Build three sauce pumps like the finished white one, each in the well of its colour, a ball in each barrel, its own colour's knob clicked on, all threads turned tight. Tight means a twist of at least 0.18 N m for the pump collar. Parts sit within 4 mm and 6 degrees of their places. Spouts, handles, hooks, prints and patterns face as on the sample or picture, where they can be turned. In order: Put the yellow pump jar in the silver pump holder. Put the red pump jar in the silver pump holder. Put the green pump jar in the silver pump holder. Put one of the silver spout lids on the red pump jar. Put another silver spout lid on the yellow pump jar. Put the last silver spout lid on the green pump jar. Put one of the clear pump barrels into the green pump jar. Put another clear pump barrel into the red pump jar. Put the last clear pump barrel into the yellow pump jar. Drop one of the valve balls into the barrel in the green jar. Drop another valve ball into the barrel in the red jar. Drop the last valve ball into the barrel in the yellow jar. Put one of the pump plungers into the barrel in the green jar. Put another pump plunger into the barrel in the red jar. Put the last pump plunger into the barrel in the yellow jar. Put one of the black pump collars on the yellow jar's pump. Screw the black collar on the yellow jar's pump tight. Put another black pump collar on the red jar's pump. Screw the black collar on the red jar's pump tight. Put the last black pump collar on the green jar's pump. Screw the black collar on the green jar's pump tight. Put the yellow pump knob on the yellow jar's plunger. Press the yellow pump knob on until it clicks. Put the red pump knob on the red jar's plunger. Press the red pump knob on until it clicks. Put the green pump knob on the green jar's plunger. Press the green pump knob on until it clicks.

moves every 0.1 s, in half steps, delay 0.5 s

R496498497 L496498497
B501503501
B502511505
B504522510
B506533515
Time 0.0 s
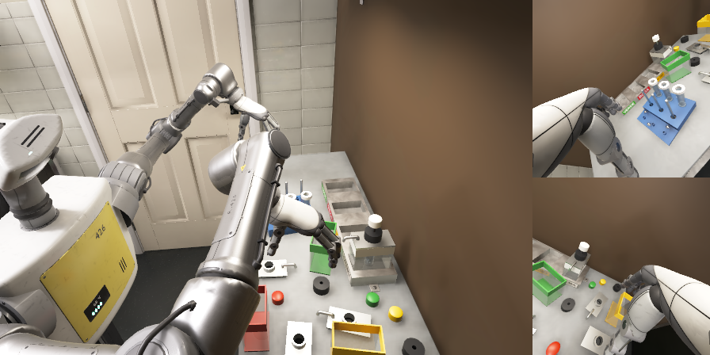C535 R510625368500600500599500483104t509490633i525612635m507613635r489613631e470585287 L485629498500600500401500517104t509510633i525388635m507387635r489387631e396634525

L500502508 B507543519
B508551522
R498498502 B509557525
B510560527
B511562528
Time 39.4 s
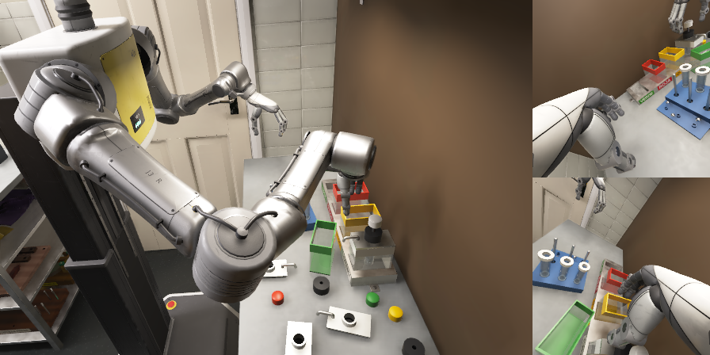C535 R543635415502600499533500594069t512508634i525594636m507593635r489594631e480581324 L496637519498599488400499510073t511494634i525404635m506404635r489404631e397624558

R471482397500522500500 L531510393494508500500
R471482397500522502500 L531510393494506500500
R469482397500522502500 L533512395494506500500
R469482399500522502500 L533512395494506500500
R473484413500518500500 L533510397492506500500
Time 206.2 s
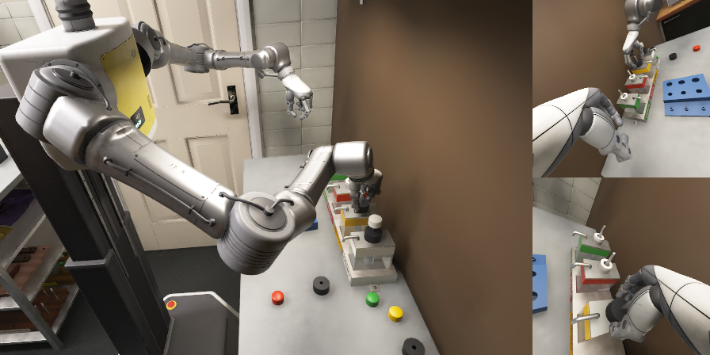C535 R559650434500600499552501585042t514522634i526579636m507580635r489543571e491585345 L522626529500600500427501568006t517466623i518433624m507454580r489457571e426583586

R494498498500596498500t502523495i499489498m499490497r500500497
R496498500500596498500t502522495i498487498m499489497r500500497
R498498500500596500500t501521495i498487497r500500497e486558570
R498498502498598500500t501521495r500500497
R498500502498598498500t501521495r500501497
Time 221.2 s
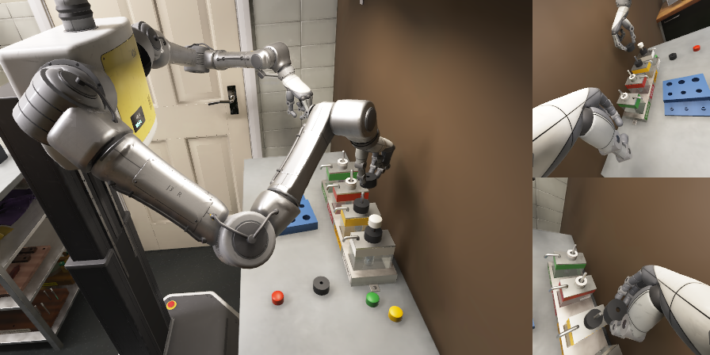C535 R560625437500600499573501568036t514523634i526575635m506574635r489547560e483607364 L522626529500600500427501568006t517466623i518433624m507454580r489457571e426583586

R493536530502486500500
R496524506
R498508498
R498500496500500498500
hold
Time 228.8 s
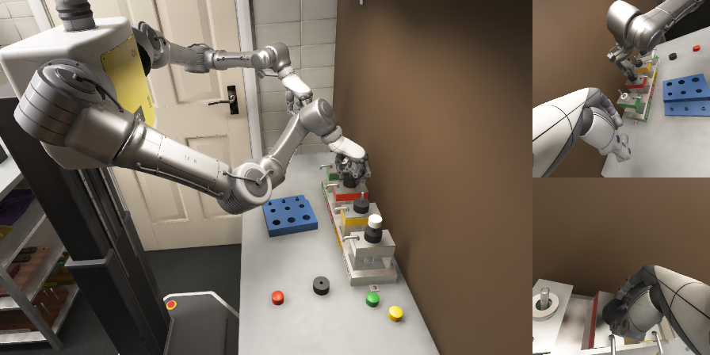C535 R557648463500600501585500447034t514524634i526575636m507573635r489547560e481607405 L522626529500600500427501568006t517466623i518433624m507454580r489457571e426583586

R498498496500516500500i500501500m500501500e505470522
R500496498500472498500t500500499i500501500m500501500e526496451
R500494496500434498500t500498500i500503500m500502500e547498395
R494496494500412502500t499494500i500507500m500508500r500499503e548498375
R494494494500406502500t499493500m500510500r500498506
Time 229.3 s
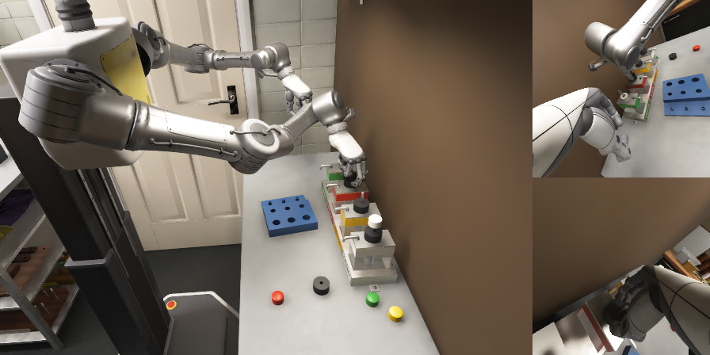C535 R557649463500600500539500408038t514521634i526576636m507575635r489547560e485590423 L522626530501600500427501568006t517466623i518433624m507454580r489457571e426583586

R496494498500404502500t500497500m500507500r500497507e529488391
R496494500502404502500t500501500m500502500r500498507
R498496498502404502500m500499500e513490404
R498496496502404500500r500500503
R498498496502404500500
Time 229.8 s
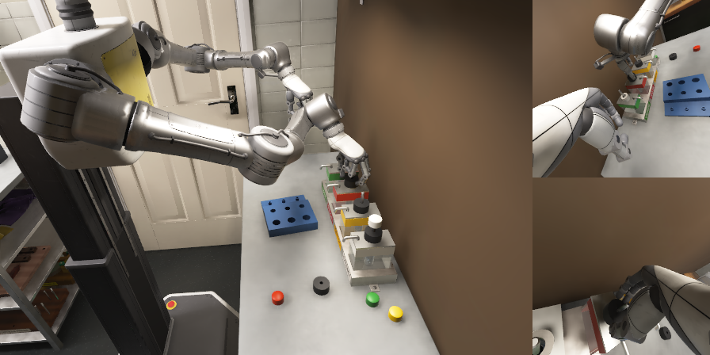C535 R558648463500600499580499440051t513516634i526583636m507583635r489545563e494590399 L522626529500600500427501568006t517466623i518433624m507454580r489457571e426583586

R498500496502404500500t500501500i500498500m500499500e514462432
R500500498502404500500t501504500i500495500m500496500
R500498498504406502500t501505500i500494500m500495500
R500496498504434500500i500494500m500495500
R502494496504470500500t501504500i500499500m500495500
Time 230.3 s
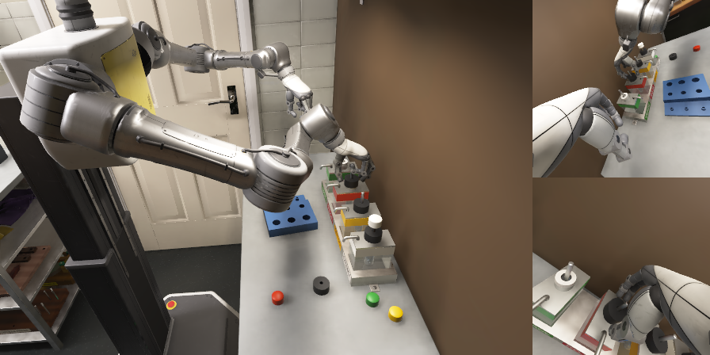C535 R557648463500600499598500520051t513517634i526584636m507585635r489543571e498586375 L522626529501600500427501568006t517466623i518433624m507454580r489457571e426583586

R498496498502492500500t501504500m500495500
Rt500499500m500495500
R496498496500530500500t500502499i500497499m500499499
R496498494500568500500t501511498i499492499m500495498r500500498e485546520
R494498496500592500500t502521496i499488498m500492497r500500497
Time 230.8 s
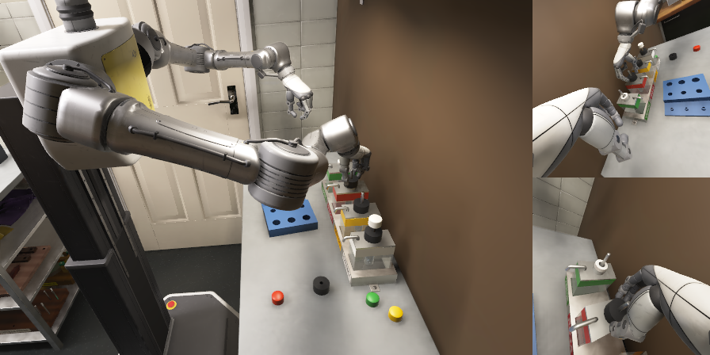C535 R557649463500600500567500575040t514522634i526578636m507578635r489543571e502575367 L522626530500600500427501568006t517466623i518433624m507454580r489457571e426583586

R496498500500598498500t502523495i499488498m500489497r500500497
R496500502500598498500t502522495i498487497m499488497r500500497e486544578
R496500502498596498500t502522494m499488496r500500497
R496500502498596498500t502522494r500500497
R496500502498596500500t502522494m500489496r500500497e481518611
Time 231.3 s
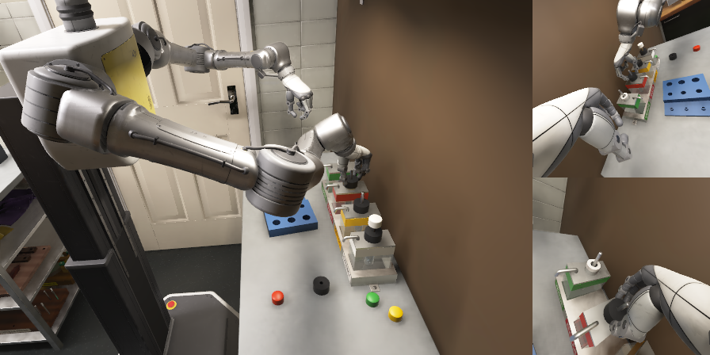C535 R557649462499600500589501545037t514524634i526577636m507577635r489543569e499582370 L522626529500600500427501568006t517466623i518433624m507454580r489457571e426583586

R496500502498596500500t501522494r500501497
R498500502498596498500t501519495i499489497m500490497
R498500500498598498500t500508499i500496499m500496499r500500501e480468629
R498502498498594500500t500501500i500501500m500501500e486436632
R498500498498566500500t500499500e489442600
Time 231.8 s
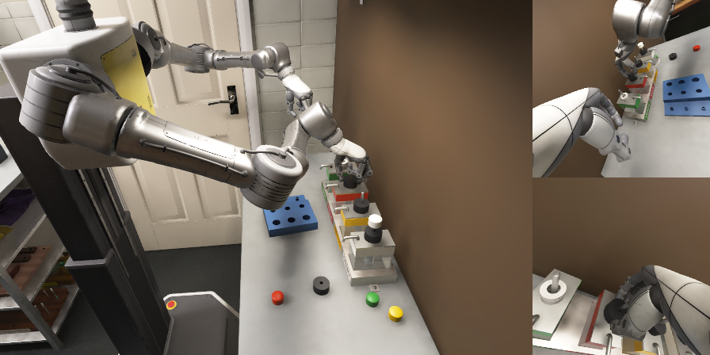C535 R557649463499600501593501462035t514525634i526576636m506576635r489543565e495591391 L522626529500600500427501568006t517466623i518433624m507454580r489457571e426583586

R498498498i499501500m500501500
R500496496500480498500i500501500e521482473
R498494494500438498500t500499500i500502500m500502500
R496494492500414500500t499495500i500506500m500506500r500500502e543484389
R494494494500406502500t499493500r500500504e535482393
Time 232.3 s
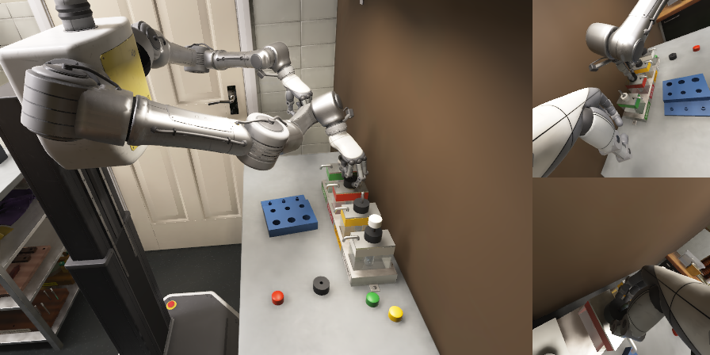C535 R557649463500600500540500408039t514523634i526578636m506578635r489544564e491583418 L522626530501600500427501568006t517466623i518433624m507454580r489457571e426583586

R496492496500404502500t499495500r500500505
R496492500502402500500t500499500i500501500r500500504
R498494500502402500500
R498496498502404500500r500500502
R498498496502404500500
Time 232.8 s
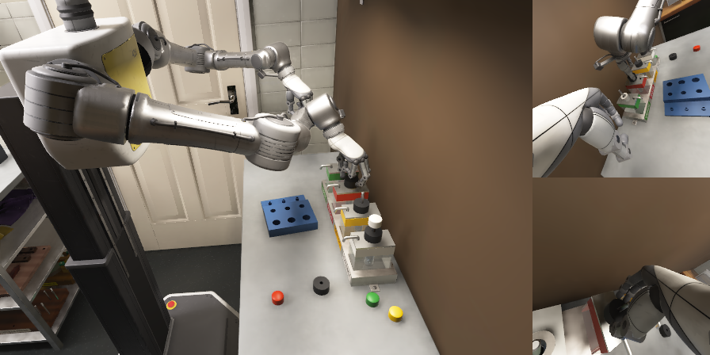C535 R558649463500600499579500439049t513518634i526583636m506583635r489544566e499580399 L522626529500600500427501568006t517466623i518433624m507454580r489457571e426583586

R498500496502404500500t500501500i500499500m501499500e508466438
R500500498502404500500t501504500i500495500m501496500
R498500498502404502500t501505500m500495500
R500498498504430500500i500495500m500495500
R500494498504466500500t501504500i500499500m500495500
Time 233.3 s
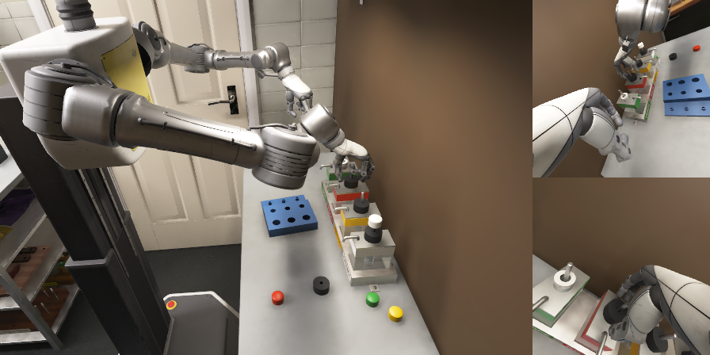C535 R557648463500600499598500519051t513517634i526584636m506584635r489544571e503575376 L522626529500600499427501568006t517466623i518433624m507454580r489457571e426583586

Rt501504500i500501500m500501500
hold
R496498498500526500500t500504499i500496499m500496499r500500499e496520506
R496498498500564500500t501512498i499491499m500491498r500500497
R494498498500590500500t501520495i499487498m500487497e487560526
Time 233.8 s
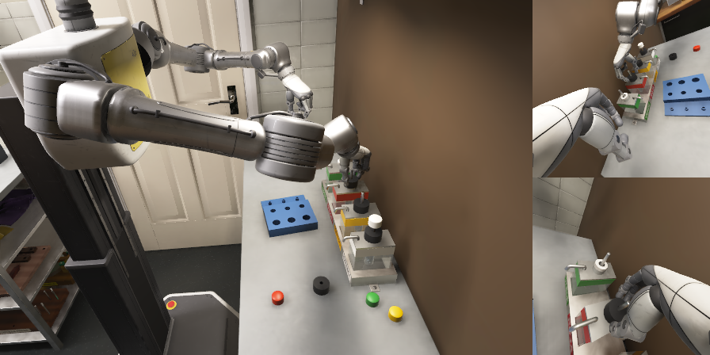C535 R558649463500600500567500575041t514522634i526579636m507579635r489544572e505565369 L522626530500600500427501568006t517466623i518433624m507454580r489457571e426583586

R496498498500596498500t502521495r500500497
R496500500500598498500t502522494i499488497m499488496r500500497e490544568
R496500502498596498500t502522494i498488497r500500497
R496500502498596498500t502522494r500500497
R496500502498596500500t502522494m500489497r500501497e483528604
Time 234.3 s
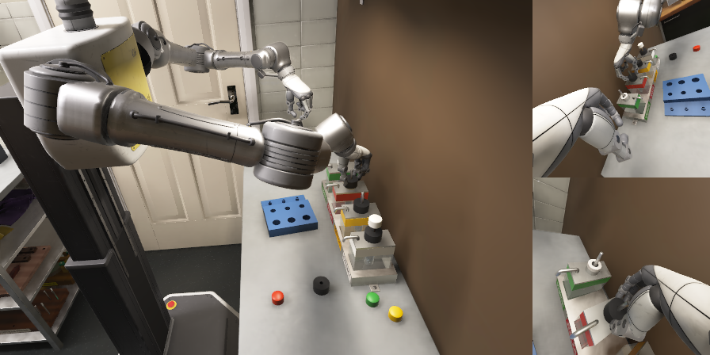C535 R557649462499600500589501546036t514525634i526578636m507577635r489544569e503571371 L522626529500600500427501568006t517466623i518433624m507454580r489457571e426583586

R496500502498598500500t502522494r500501497
R498500502498596500500t501520495i499489498m500490497
R498500500498596498500t501509498i499495499m500496499r500499500e466504627
R498502498498594500500t500500499i500501500m499500500r500499502e466476637
R498500498498570500500t500499500m500501500
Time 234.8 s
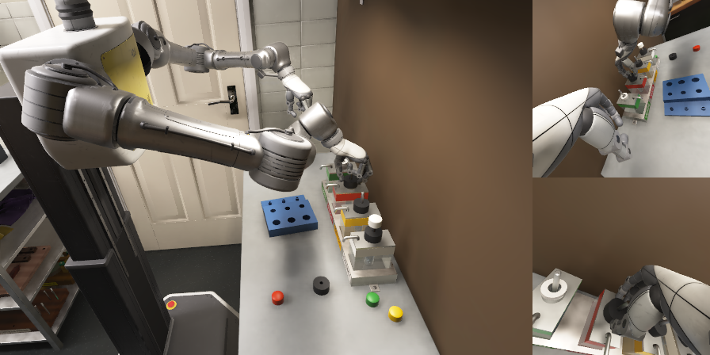C535 R557649463499600501593501464035t514525634i526577635m506576635r489544564e500581389 L522626529500600500427501568006t517466623i518433624m507454580r489457571e426583586

R496498498498534498500i500501500e482482561
Ri500501500m500501500
R496498494t500499500i500502500m500501500
Rt499495500i500506500m500506500r500500501
Rt499494500r500500504
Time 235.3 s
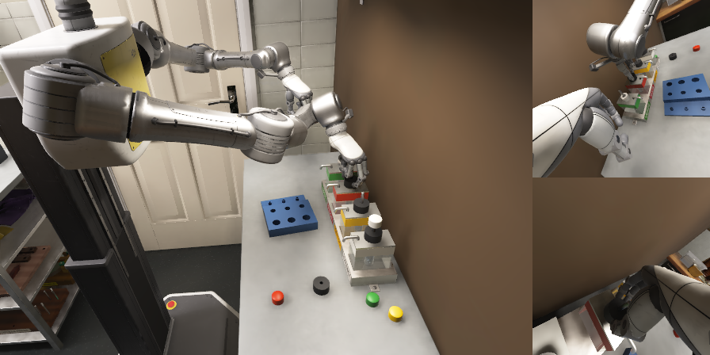C535 R558649463499600501541501409039t514523633i526578635m506577635r489544564e493580417 L522626530500600500427501568006t517466623i518433624m507454580r489457571e426583586

Rt499495500i499503500m501504500r500500505
Rt500498500r500500504
R494498496r500500503
hold
hold
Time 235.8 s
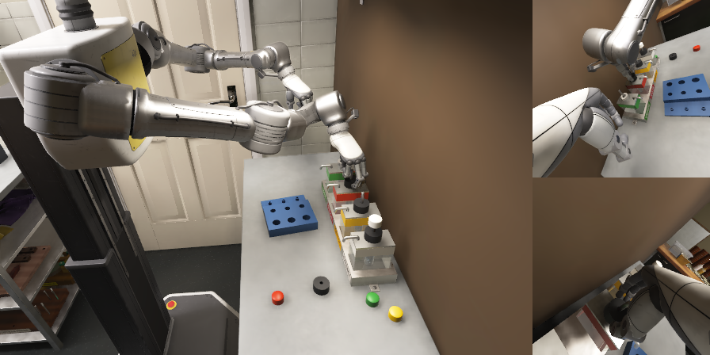C535 R558649463500600500537500407049t513519634i526584635m506583635r489544566e493579419 L522626529500600500427501568006t517466623i518433624m507454580r489457571e426583586

hold
R500494498500462500500e525482457
R500492496500424500500
R496494490500406502500e545474387
R494496492502406502500e533474397
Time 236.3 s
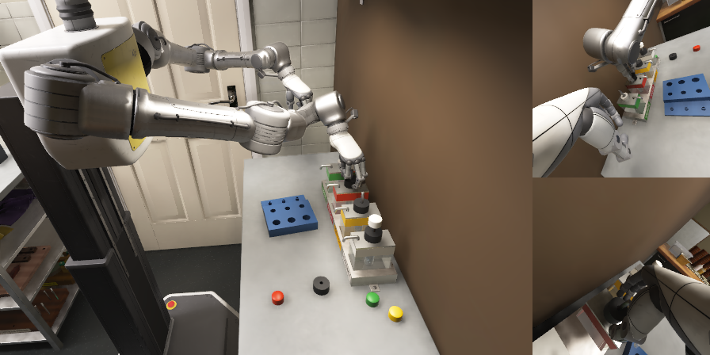C535 R557650463500600500537500407051t513517634i525585635m507584635r489544571e493579418 L522626529500600500427501568006t517466623i518433624m507454580r489457571e426583586

R496494496502404502500e525478407
R496494498502404500500
R496496498502404500500
R498498496502404500500
R498498496502404500500e508470434
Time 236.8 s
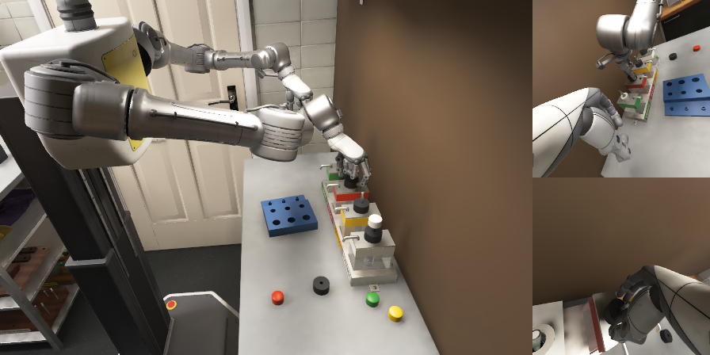C535 R557649463500600500582500443051t513517634i525585635m507584635r489544571e502574398 L522626529500600500427501568006t517466623i518433624m507454580r489457571e426583586

R498500496502404500500t500502500i500498500m500498500
R498500496502404502500t501505500i500495500m500495500
R498502496502410502500m500495500e510448488
R500498498504442500500t501504500i500495500m500495500
R500496498502474500500t501503500i500495500m500501500
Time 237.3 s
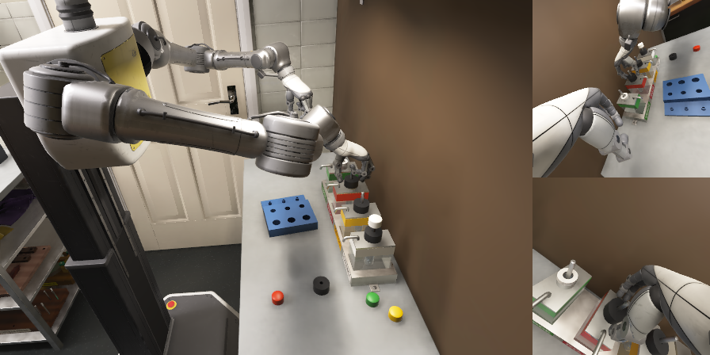C535 R557649463500600499597500524051t513517634i525585635m507584635r489544571e505568376 L522626529500600500427501568006t517466623i518433624m507454580r489457571e426583586

Rt500503500i500495500
R496496496502504500500t501503501i501500500
R494500496502538500500t500504499i500497499m500496499
R494500494500574500500t501512497i499493498m500491498r500500498e490560508
R494500496500594500500t501519495i498488497m499488497r500500497
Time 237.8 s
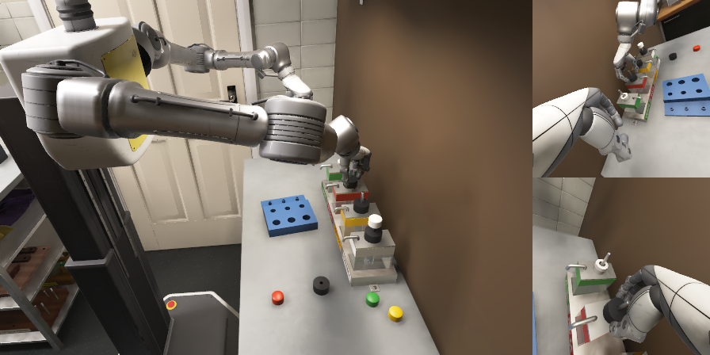C535 R557649463500600500566500575040t514522634i525579636m507579636r489544571e506559372 L522626530500600500427501568006t517466623i518433624m507454580r489457571e426583586

R494498500500598498500t501520495i498487497r500500497e492544552
R494498502498596498500t501521495i499486497m500490497r500500497
R496498502498596498500t501520495r500500497
R496500502498596500500t501521494r500500497e485534592
R496500502498596500500t501521494r500500497
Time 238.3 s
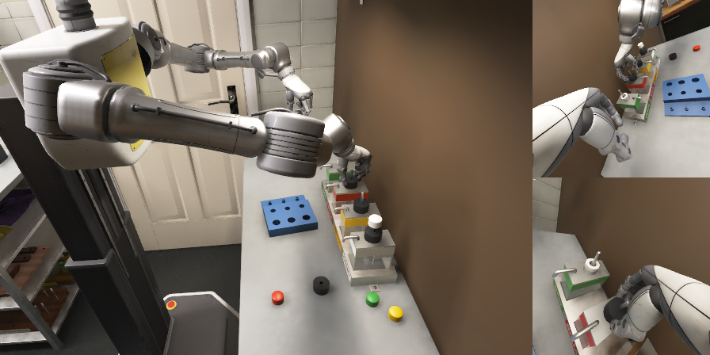C535 R557649462499600500591501541036t514525633i526578635m507577635r489544569e505567372 L522626529500600500427501568006t517466623i518433624m507454580r489457571e426583586

R496498502498596498500t501521494i498488497r500501497e477524611
R498498500498596498500t501516496i498491498m500493498
R500500500498596500500t500505499i499497499m500498499r500500501e462508627
R498502498498590500500t500499500i501500500m500501500r500499502e462486633
R496500498498560498500i500501500
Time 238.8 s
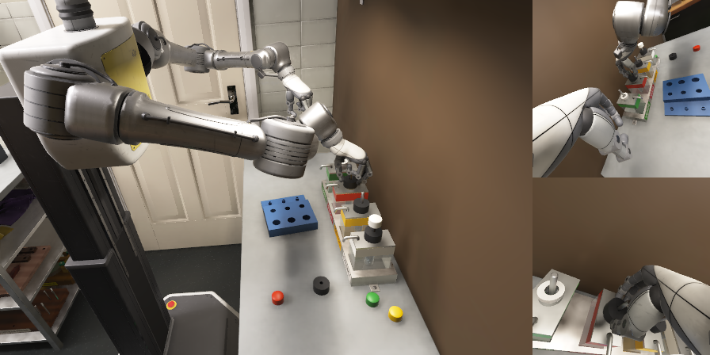C535 R557649463499600501591501459035t514525634i527577635m507576635r489544565e502576391 L522626529500600500427501568006t517466623i518433624m507454580r489457571e426583586

R498498496498520498500i500501500m500501500e489486542
R498496496500468500500t500499500i500501500m500501500
R498494496500428500500t500498500i500503500m500503500
R496492494500408500500t499494500i500506500m500506500r500500502
R496494494500404500500i499505500r500500504
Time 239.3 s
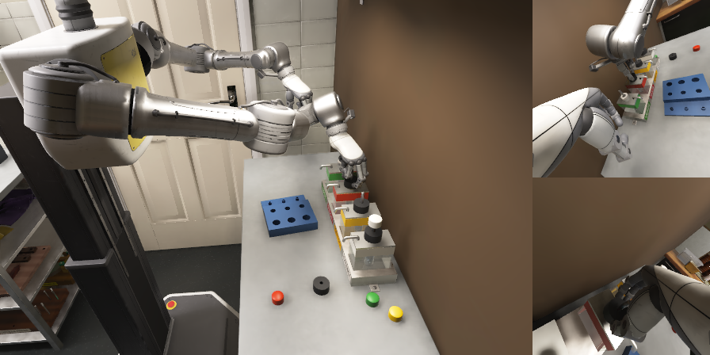C535 R557650463500600500539500408039t514523634i527578635m507577635r489544565e495576417 L522626530500600500427501568006t517466623i518433624m507454580r489457571e426583586

R496494496500404500500r500500505e525472405
R496494500502404500500t500499500r500500504
R498494500502404500500e515468416
R498496498502404500500
R498498496502404502500r500500501e506470432
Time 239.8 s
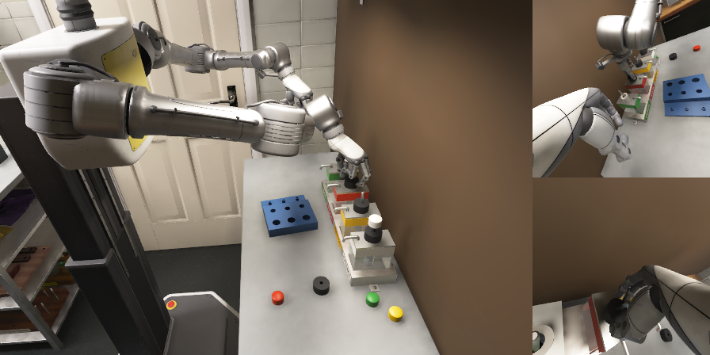C535 R558649463500600499582500443049t513518634i526584635m507583635r489543567e502572398 L522626529500600500427501568006t517466623i518433624m507454580r489457571e426583586

R498502496502404502500t500501500i500499500m500499500
R500502498502404500500t501505500i500495500m500495500e505460468
R500500498502408500500
R500496498504440500500i500495500m500496500
R500496498504476500500t500503500i500502500m500496500
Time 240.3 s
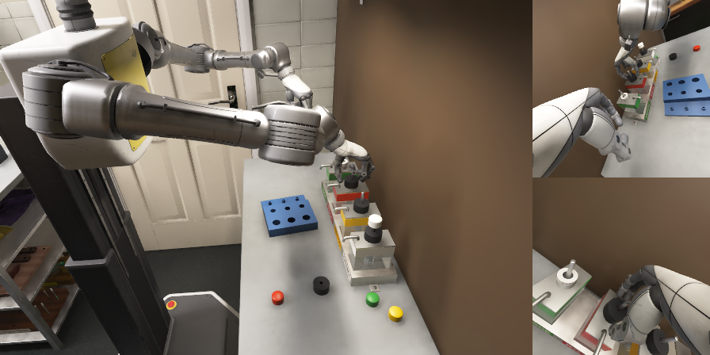C535 R557649463500600499597500524051t513517634i526584635m507584635r489543571e506564378 L522626529500600500427501568006t517466623i518433624m507454580r489457571e426583586

R498496498502494500500m500496500
R498496496500504500500t500503500m500501500
R496498496500538500500t500502500i500497500m500498500
R494498496500574500500t501511498i499492499m500494498r500500498e492554504
R494498498500594500500t501519496i499489498m499490497r500500497
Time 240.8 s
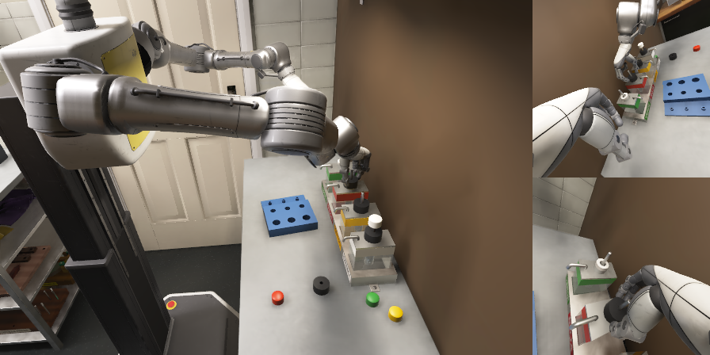C535 R557650463500600500566500575041t514522634i526580635m507579635r489543571e507556373 L522626530500600500427501568006t517466623i518433624m507454580r489457571e426583586

R496498500500596498500t501520495i499490498m499489496r500500497e494542550
R496498502500596498500t501521495i499489499m499488497r500500497
R496498502498596498500t501521495i499489498r500500497e491532582
R496498500498598500500t501521495r500500497
R496500500498598500500t501521495r500500497
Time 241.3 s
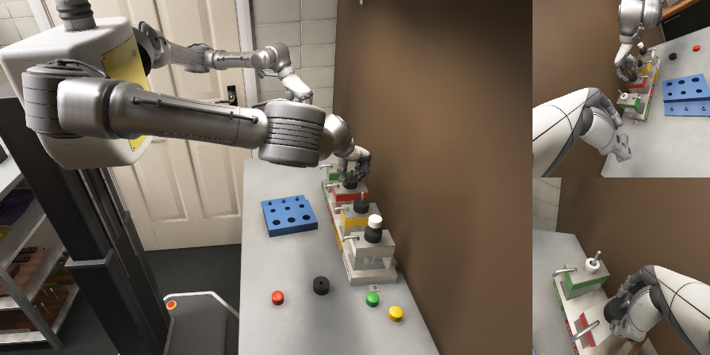C535 R557649462499600500591501542037t514525634i526579635m507577635r489543570e506563374 L522626529500600500427501568006t517466623i518433624m507454580r489457571e426583586

R496500500498596500500t501521494r500501497e475530605
R498500500498596498500t501516496i499493499m500492498r500500498
R500500500498596498500t500506499i500498500m500497499r500500501
R498502498498590500500t500499500i500501500m500501500e456502631
R496500498498558500500r500500502
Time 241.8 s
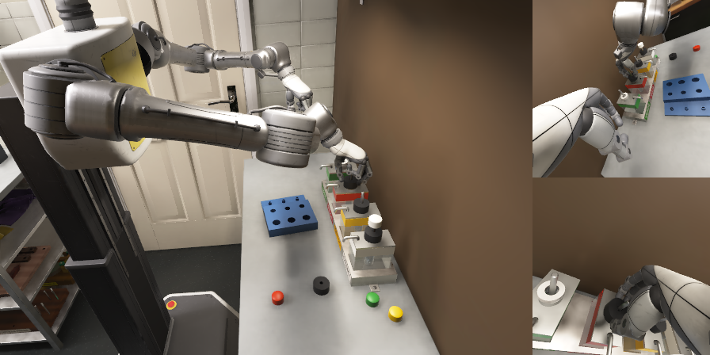C535 R557650463499600501591501459035t514525634i526577635m506576635r489543565e503572392 L522626530500600500427501568006t517466623i518433624m507454580r489457571e426583586

R496498498498524498500i500501500m500501500
Rt500499500i500501500m500501500
Rt500497500i500503500m500503500
R496496496500500500500t499494500i499506500m500506500r500500502
R496496498500492500500t499494500i499504500m500505500r500500504e502492500
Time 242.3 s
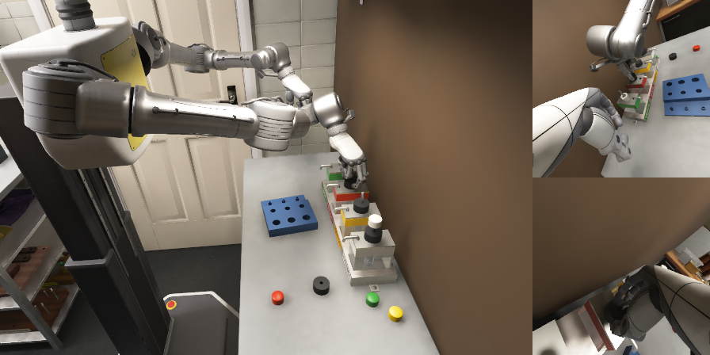C535 R557650463500600500539501408039t514523634i526579635m506578635r489544565e495575417 L522626530500600500427501568006t517466623i518433624m507454580r489457571e426583586

R498494498500458500500t499497500r500500504e525480455
R498494496500426500500r500500503
R496494492500408500500r500500502e541468401
R496494492502404500500
R496494494502404500500r500500501
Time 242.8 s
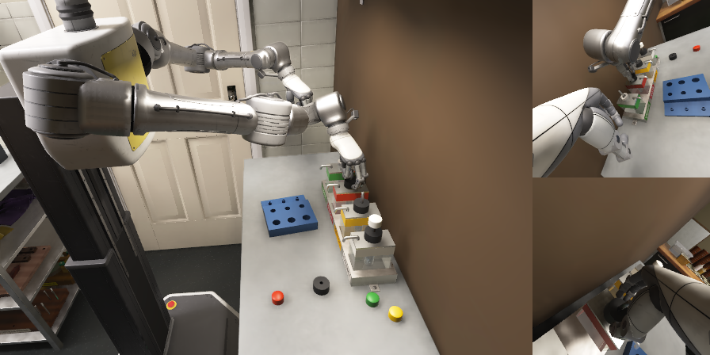C535 R557650463500600500539500408050t513518634i526584635m506584636r489544567e495574418 L522626529500600500427501568006t517466623i518433624m507454580r489457571e426583586

R496496498502404502500e519470415
R496496500500404502500
R498496498502404500500e510472430
R498498496502404500500
R498500494502404500500t500502500i500498500m501498500
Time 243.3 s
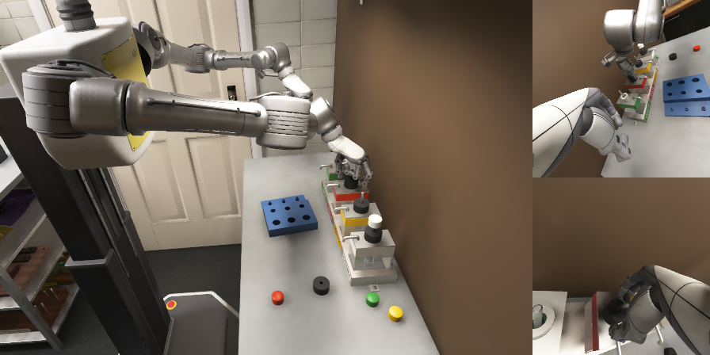C535 R558649463501600500591499459051t513517634i525584635m506584636r489544571e504567394 L522626529500600500427501568006t517466623i518433624m507454580r489457571e426583586

R498502496502404502500t501505500i500495500m501495500e503468468
R500502498502412502500m500495500
R500496498504444500500t501504500i500495500m500494500
R498496500t501504500i500501500m500501500
R498496498502496500500
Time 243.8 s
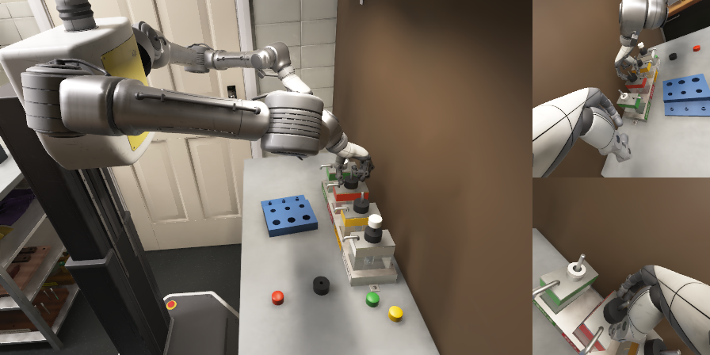C535 R557649463500600499591500542050t513518634i525584635m506584636r489544571e507559376 L522626529500600500427501568006t517466623i518433624m507454580r489457571e426583586

R498498498500508500500t500499500i500499500m500499500
R496498496500542500500t500507498i500494499m500493498r500500499e496524500
R494500496500576500500t501516496i499490498m499489497r500500497
R494498498500594500500t502522495i499488498m499488497
R494498500500596498500t501520495r500500497e495542548
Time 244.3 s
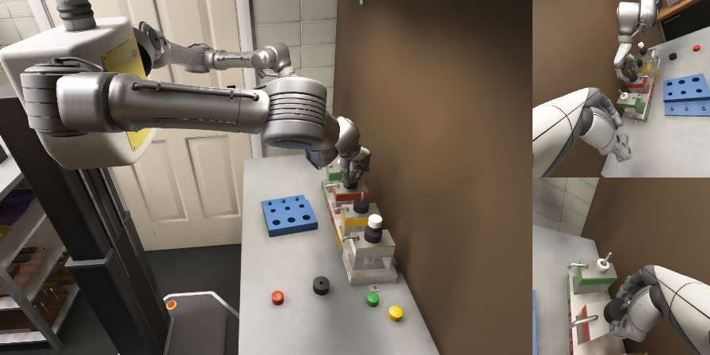C535 R557650463500600500566500575041t514523634i526581635m507580636r489544571e507553375 L522626530500600500427501568006t517466623i518433624m507454580r489457571e426583586

R494498500500596498500t501520495m500489497r500500497
R496498500498596498500t501520495r500500497e492532580
R496500500498596500500t501520495r500500497
R496500502498596500500t501520495r500501497e483528602
R496500500498596500500t501521495r500501497
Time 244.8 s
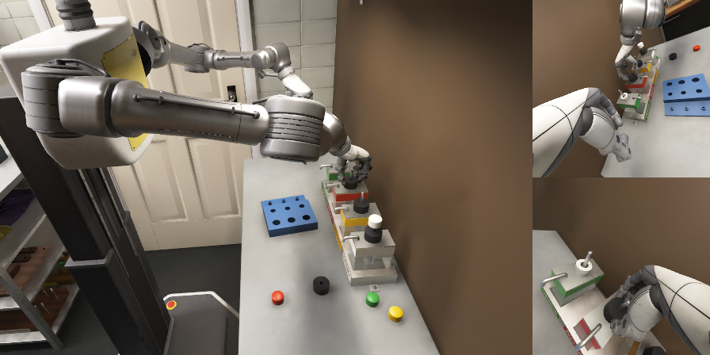C535 R557650462499600500597501524035t515526633i526578635m506577635r489544568e506562378 L522626529500600500427501568006t517466623i518433624m507454580r489457571e426583586

R498500500498596500500t501515497i499492499m500492498
R500500498498596500500t500504499i500498499m500498499r500499501e458530621
R498502498498588500500t500500499i500501500m500501500r500499502e454508627
R496500498498556498500t500500499
R496498498498522498500t500501500i500501500m500501500
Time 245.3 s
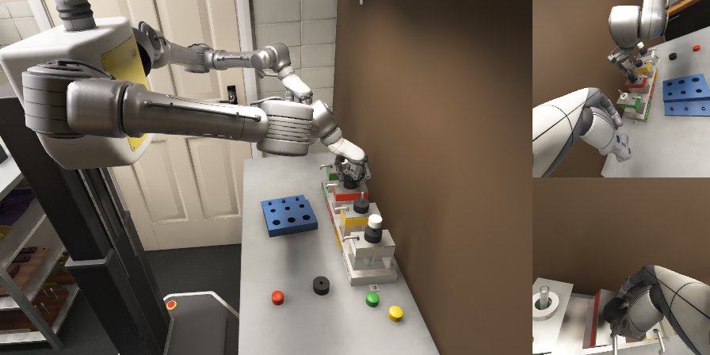C535 R557650463500600501582501443035t514525634i526577635m507576635r489545563e503569398 L522626529500600500427501568006t517466623i518433624m507454580r489457571e426583586

Rt500500501i500501500m500501500
Rt500497501i500504500m500503500
Rt499494500i500506500m500506500r500500503
Rt499494500i500504500r500500505
Rt499496500r500500505
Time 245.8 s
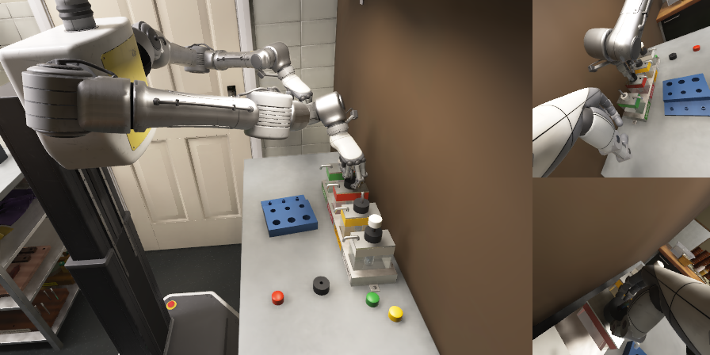C535 R557650463500600500537500407039t514523633i526579635m507578635r489544564e496572419 L522626530500600500427501568006t517466623i518433624m507454580r489457571e426583586

R498496496500474500500t500499500r500500504
R498494496500436500500t500501500i499500500
R498494494502408500500e543468397
R496494494502398500500
R496494494502396500500
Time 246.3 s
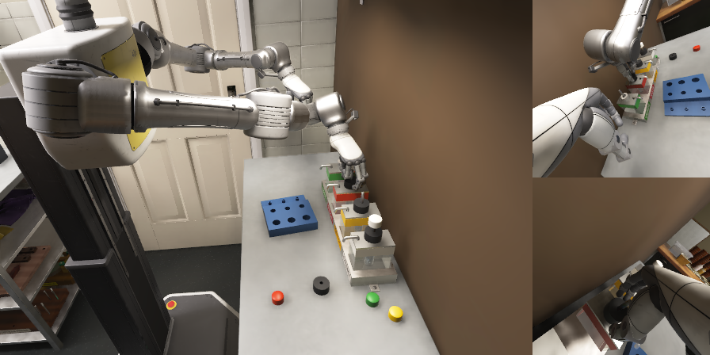C535 R557650463500600500537500407051t513517634i526584635m507584635r489544569e495572419 L522626530500600500427501568006t517466623i518433624m507454580r489457571e426583586

R496494498502396500500e523464411
R498494500502396502500
R498498498502396502500e510470424
R498502496502396500500t501504500i500496500m500496500
R498500496502396500500t501505500i500495500m500495500e504472450
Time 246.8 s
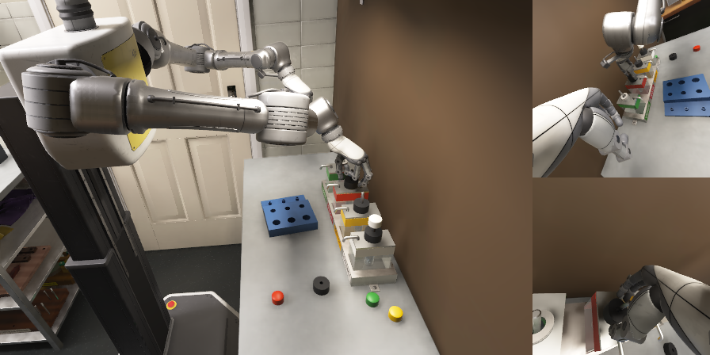C535 R557649463500600500590499457051t513518634i525584635m507584635r489544571e504565395 L522626529500600500427501568006t517466623i518433624m507454580r489457571e426583586

R498498496502422500500i500495500m500495500
R500496498504460500500t501504500i500499500m500495500
Rt501504500i500501500m500495500
R498498498502498500500m500495500
R498498496500518500500t500508498i500495499m500496498
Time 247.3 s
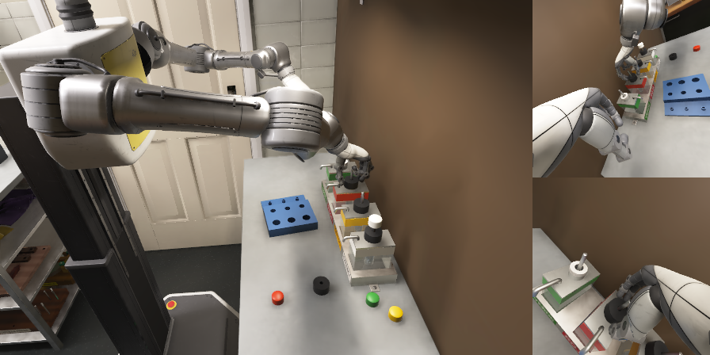C535 R557650463500600499589501546045t514520634i525581635m507581635r489544571e507557377 L522626529500600500427501568006t517466623i518433624m507454580r489457571e426583586

R496498496500548500500t502524494i499487498m500489496r500500497e498520514
R496498498500568500500t504537486i498480495m499482492
R496498500500574500500t504539485i498480495m499480492r500500497e497526542
R496498500500574500500t504539485i498479494m499479492r500500497
R496498500500576498500t504538485i498478494r500500497e494524560
